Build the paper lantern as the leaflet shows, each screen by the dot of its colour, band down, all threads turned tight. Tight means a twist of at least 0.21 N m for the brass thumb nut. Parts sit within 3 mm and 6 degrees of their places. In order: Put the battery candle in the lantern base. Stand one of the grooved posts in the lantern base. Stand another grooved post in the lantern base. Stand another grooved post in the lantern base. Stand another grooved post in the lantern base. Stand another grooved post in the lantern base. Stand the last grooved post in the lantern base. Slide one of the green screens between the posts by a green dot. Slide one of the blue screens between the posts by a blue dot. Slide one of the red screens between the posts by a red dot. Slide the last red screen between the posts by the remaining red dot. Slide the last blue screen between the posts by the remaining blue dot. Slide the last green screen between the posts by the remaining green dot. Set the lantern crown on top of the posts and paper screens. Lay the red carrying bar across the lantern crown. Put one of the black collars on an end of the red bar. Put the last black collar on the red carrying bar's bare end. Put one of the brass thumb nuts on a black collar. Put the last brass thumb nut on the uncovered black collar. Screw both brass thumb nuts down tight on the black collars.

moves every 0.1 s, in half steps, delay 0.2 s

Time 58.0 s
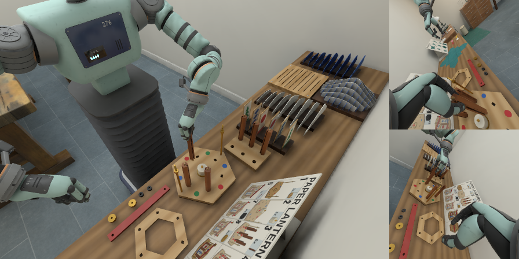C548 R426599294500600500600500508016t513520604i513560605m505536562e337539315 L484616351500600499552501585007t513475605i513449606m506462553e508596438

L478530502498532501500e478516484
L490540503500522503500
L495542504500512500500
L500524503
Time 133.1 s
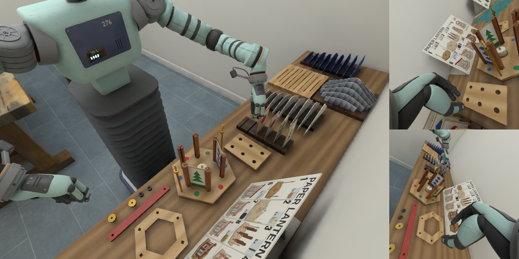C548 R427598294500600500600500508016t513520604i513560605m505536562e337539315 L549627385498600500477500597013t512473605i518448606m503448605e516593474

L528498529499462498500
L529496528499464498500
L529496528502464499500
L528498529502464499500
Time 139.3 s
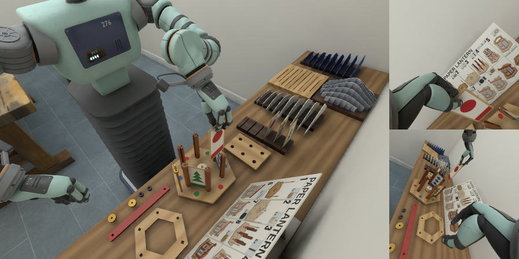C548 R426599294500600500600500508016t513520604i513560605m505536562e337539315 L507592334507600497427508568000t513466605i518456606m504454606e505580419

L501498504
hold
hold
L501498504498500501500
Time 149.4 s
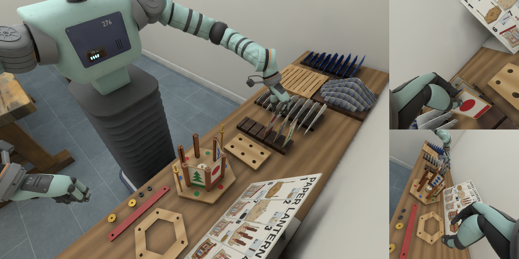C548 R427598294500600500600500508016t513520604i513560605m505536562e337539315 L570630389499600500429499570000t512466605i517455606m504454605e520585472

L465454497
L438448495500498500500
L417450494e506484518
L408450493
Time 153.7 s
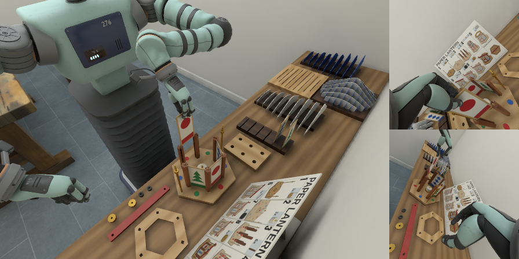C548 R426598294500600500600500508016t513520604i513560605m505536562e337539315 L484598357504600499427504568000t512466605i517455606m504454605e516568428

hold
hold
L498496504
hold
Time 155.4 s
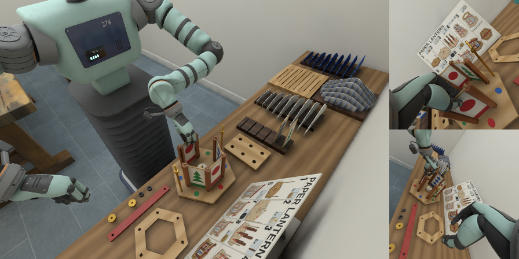C548 R426598294500600500600500508016t513520604i513560605m505536562e337539315 L484633358504600498427504568000t512466605i518455606m504454605e510590435

Lt500501500i500498500m500498500
L500498503t500502500i500497500m500497500
Lt500503500i500497500m500497500
Lt500506500i500494500m500495500
Lm500497500
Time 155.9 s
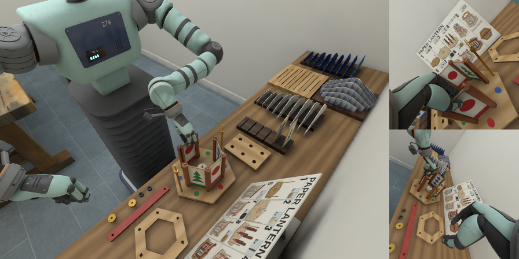C548 R426599294500600500600500508016t513520604i513560605m505536562e337539315 L484633358504600498427504568004t512469605i518453606m503452606e510590435

Li500497500m500498500
Lt500501500
hold
hold
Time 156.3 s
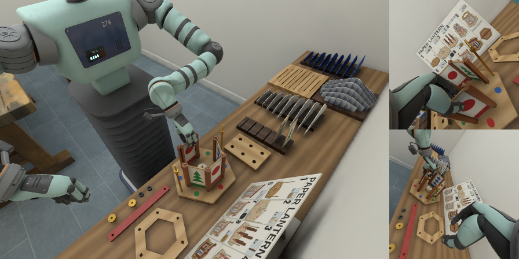C548 R426598294500600500600500508016t513520604i513560605m505536562e337539315 L484633358504600498427504568013t512474605i518448606m503448605e510590435

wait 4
L501498504
hold
hold
hold
L500472503
L502444503e513474490
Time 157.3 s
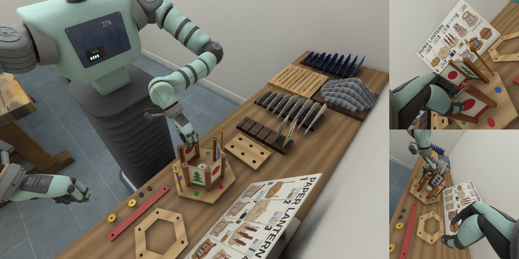C548 R426598294500600500600500508016t513520604i513560605m505536562e337539315 L484633358504600498427504568013t512474605i518448606m503448605e510590435

L508424504
L521418507
L551428516501502502500
L581448523
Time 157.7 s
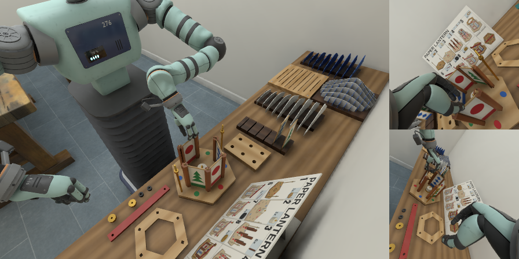C548 R426598294500600500600500508016t513520604i513560605m505536562e337539315 L486619358504600498427504568013t512474605i518448606m503448605e514583434

L598474528501500502500
L605496530
L606504529
L606506529500502500500
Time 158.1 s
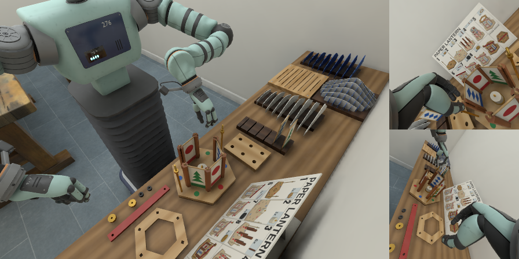C548 R426598294500600500600500508016t513520604i513560605m505536562e337539315 L503613363503600499427503569013t512474605i518448606m503448605e520578443

L605506530501502502500
L605508530
L606508529
L606508529500500500500
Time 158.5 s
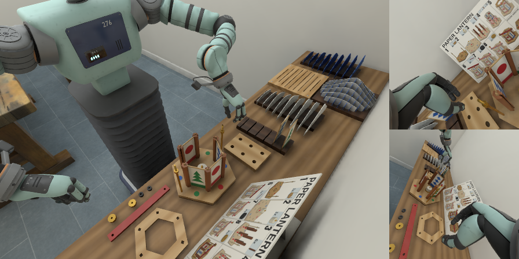C548 R426598294500600500600500508016t513520604i513560605m505536562e337539315 L529615369501600500428501569013t512474605i518448606m503448605e525575460

L605506530
L605506530
L603506529500500500500
L603510529500502500500
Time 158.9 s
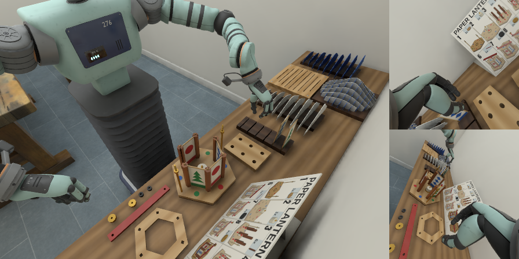C548 R427598294500600500600500508016t513520604i513560605m505536562e337539315 L550617375501600500428501569013t512474605i518448606m503448605e525573465

L599522527500502500500
L587534524
L552550515
L518558506
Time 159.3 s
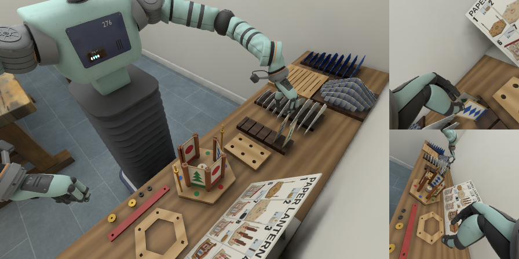C548 R427598294500600500600500508016t513520604i513560605m505536562e337539315 L575622381500600500429500570013t512474605i518448606m503448605e525573464

L501536502
L498510501
hold
hold
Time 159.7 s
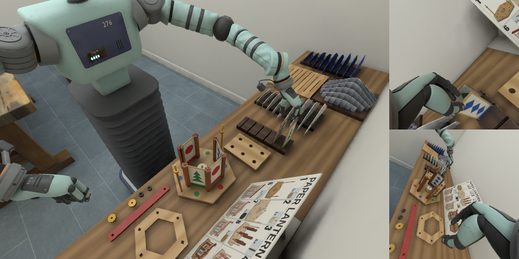C548 R427598294500600500600500508016t513520604i513560605m505536562e336539315 L578630382500600500429500570013t512474605i518448606m503448605e524577462

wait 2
L497496500
hold
L496496501
hold
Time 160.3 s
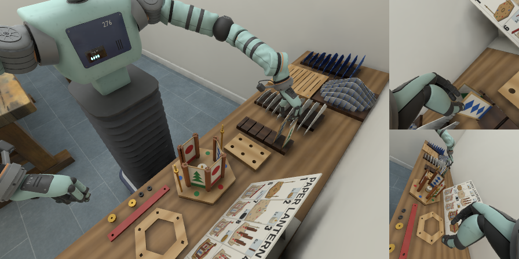C548 R427598294500600500600500508016t513520604i513560605m505536562e337539315 L577630381500600500429500570013t512474605i518448606m503448605e524577462

hold
L500498503
L500504503
L498516504
L498524504501500502500
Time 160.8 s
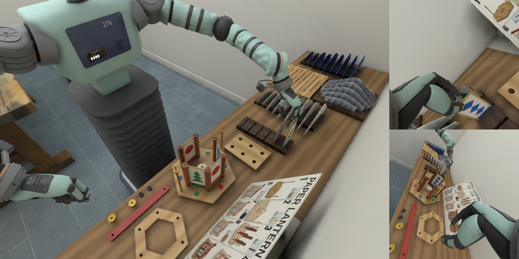C548 R427598294500600500600500508016t513520604i513560605m505536562e336539315 L577631381500600500429500570013t512474605i518448606m503448605e524577462

L498526501
L500518503
hold
hold
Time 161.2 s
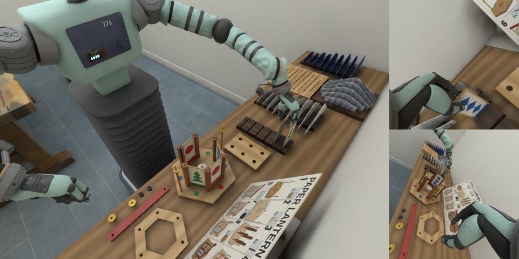C548 R427598294500600500600500508016t513520604i513560605m505536562e337539315 L577636382499600501429499570013t512474605i518448606m503448605e523580460

Lt500495500i500504500m500503500
Lt500493500i500506500m500506500
L498498501t500493500i500507500
Lt500493499i500507499m500506499
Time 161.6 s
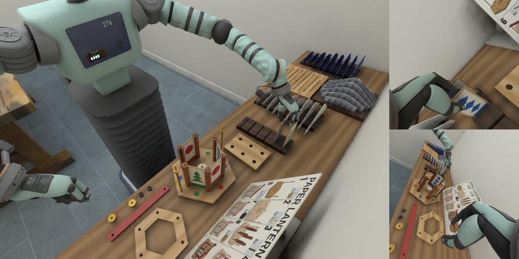C548 R427598294500600500600500508016t513520604i513560605m505536562e336539315 L577637382500600501429499570010t512472605i518449606m503449606e523580460

L498496501i500506499m500506499
L498488501t501494498i500504498m500501499
L498480501t501490496i499505497m500501498
L498470501t501489496m500501499
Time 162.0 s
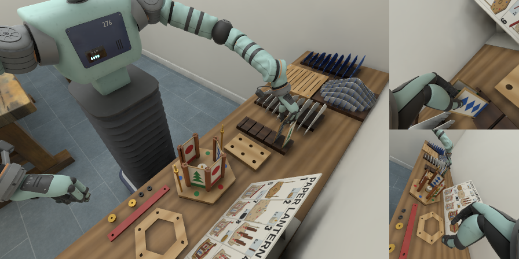C548 R427598294500600500600500508016t513520604i513560605m505536562e337539315 L577637382500600501429499570000t512468605i518455606m503455606e523580460

L498464501i499506498m500503499
L500474503
hold
hold
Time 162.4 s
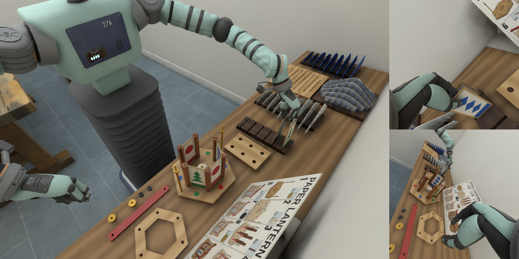C548 R427598294500600500600500508016t513520604i513560605m505536562e336539315 L577631382500600501429499570000t512466604i517454605m503454605e524577462

hold
L497468502498506501500
L497438502498514501500e510468510
L496424501500524500500
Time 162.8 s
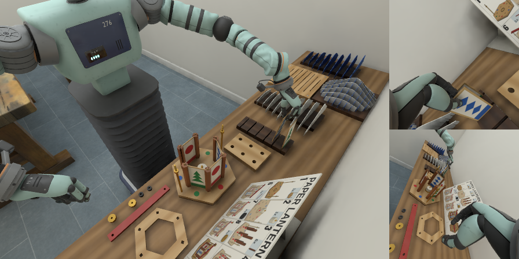C548 R427598294500600500600500508016t513520604i513560605m505536562e337539315 L577631382500600501429499570000t512466604i517455606m503454605e524577462

L492422496498534501500
L484428492498538501500
L477436487498536501500
L467446480498536501500
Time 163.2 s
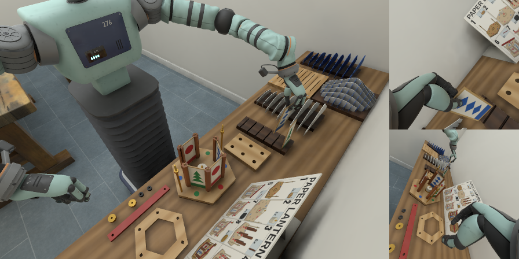C548 R426598294500600500600500508016t513520604i513560605m505536562e336539315 L576614381499600500445500584000t512466604i517455606m503454605e526569464

L456454473498538501500
L446464466498538501500
L439472461498536501500
L434478458500536503500
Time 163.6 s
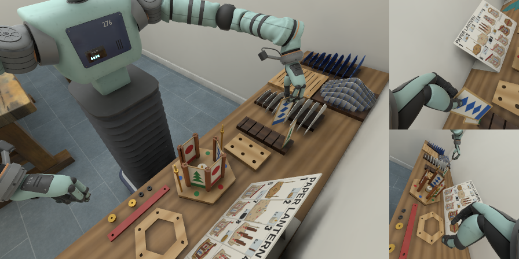C548 R427598294500600500600500508016t513520604i513560605m505536562e337539315 L569605377499600500467500595000t512466604i517455606m503454605e527567462

L430480456500538503500
L430482458498538501500
L428482460498538501500
L426482464498536501500
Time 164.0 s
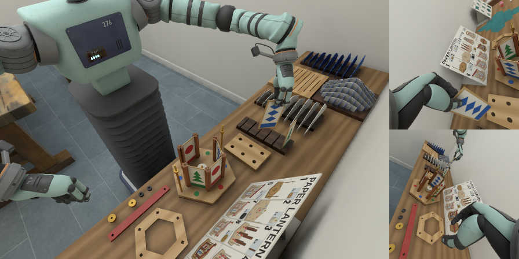C548 R427598294500600500600500508016t513520604i513560605m505536562e337539315 L554599366498600500499500600000t512466604i517455606m503454605e526566454

L426482467497536502500
L426482466497538502500
L425484469498538501500
L424484473498536501500
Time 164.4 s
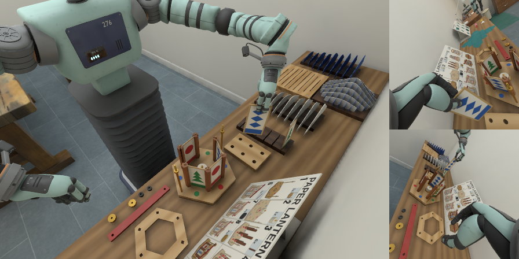C548 R427598294500600500600500508016t513520604i513560605m505536562e336539315 L537596357497600499527502596000t512466604i517455606m503454605e524567446

L422482475497536502500
L422482477496538501500
L421482480497538500500
L419482484498536501500
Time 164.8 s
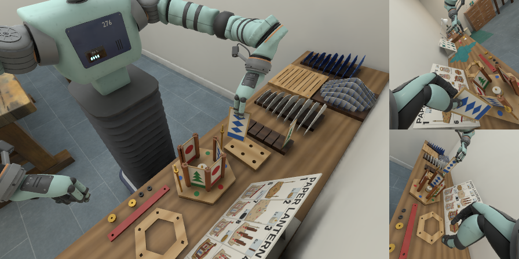C548 R426598294500600500600500508016t513520604i513560605m505536562e336539315 L521593351496600498553504585000t512466604i517455606m503454605e522567438

L418480485498536501500
L419482487498538501500
L417482488497538500500
L417484488496536501500t501492497m501504498
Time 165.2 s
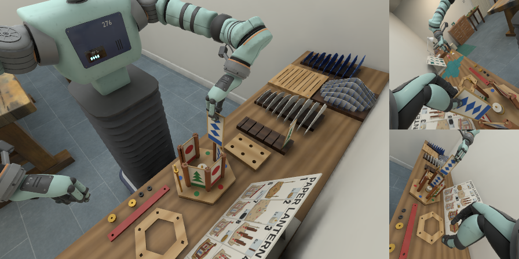C548 R426598294500600500600500508016t513520604i513560605m505536562e336539315 L503590347495600498574505567000t512466604i517455606m503454605e518566430

L421486490497536502500
L434500493498536501500
L448516495497536500500
L469532499498528501500
